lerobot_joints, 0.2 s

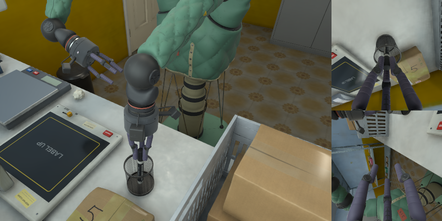R joints 8 50 10 78 48 66 107, 592 -24 215, -8 90 -43, 54 -32 -78, 46. L joints 2 66 8 41 -24 58 4, 760 198 131, 14 1 -99, 7 100 2, 16. Torso joints 250. Camera 1089 482 666, -64 -40 -66, -53 85 0
{"right_j1.pos": 8.4, "right_j2.pos": 50.2, "right_j3.pos": 9.8, "right_j4.pos": 78.1, "right_j5.pos": 48.2, "right_j6.pos": 66.1, "right_j7.pos": 106.8, "right_grip.pos": 45, "left_j1.pos": 1.9, "left_j2.pos": 66.1, "left_j3.pos": 7.6, "left_j4.pos": 40.8, "left_j5.pos": -23.5, "left_j6.pos": 58.4, "left_j7.pos": 3.9, "left_grip.pos": 16, "t1.pos": 250.3}

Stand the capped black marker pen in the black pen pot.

{"right_j1.pos": 8.4, "right_j2.pos": 50.2, "right_j3.pos": 9.8, "right_j4.pos": 78.1, "right_j5.pos": 48.1, "right_j6.pos": 66.1, "right_j7.pos": 106.8, "right_grip.pos": 45, "left_j1.pos": 2.2, "left_j2.pos": 66.9, "left_j3.pos": 7.8, "left_j4.pos": 40.6, "left_j5.pos": -23.7, "left_j6.pos": 57.6, "left_j7.pos": 3.9, "left_grip.pos": 0, "t1.pos": 250.3}
